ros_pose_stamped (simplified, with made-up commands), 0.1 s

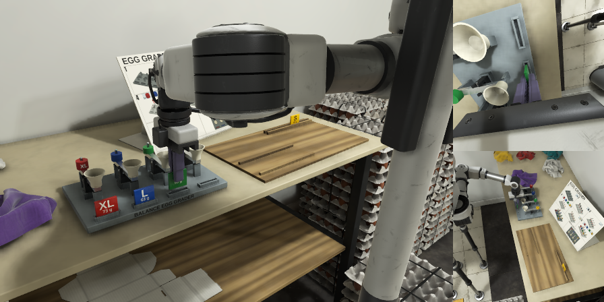R 534 327 66, 0 1 -100, -98 -21 0, 4. Base. Camera -153 518 423, 84 -38 -39, -41 -91 1
pose: {position: {x: 0.5340, y: 0.3269, z: 0.0660}, orientation: {x: -0.776, y: 0.630, z: 0.001, w: 0.004}}
gripper: {position: 0.0038}
base: {forward: 0.0000, left: 0.0000, turn_left: 0.000}

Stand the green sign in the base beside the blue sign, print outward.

pose: {position: {x: 0.5350, y: 0.3269, z: 0.0630}, orientation: {x: -0.776, y: 0.630, z: 0.001, w: 0.004}}
gripper: {position: 0.0000}
